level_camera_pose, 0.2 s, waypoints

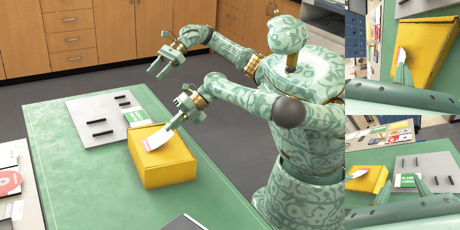R -66 617 1399, -67 58 -47, -57 0 82, 60. L -8 689 1110, -73 65 -23, 62 76 19, 0. Base. Camera 1582, 0 50 87, 100 0 0
R483654600433558453443500582060 L498672527427565477562576519000 B500500500

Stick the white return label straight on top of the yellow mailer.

L499677528428565477562576519000
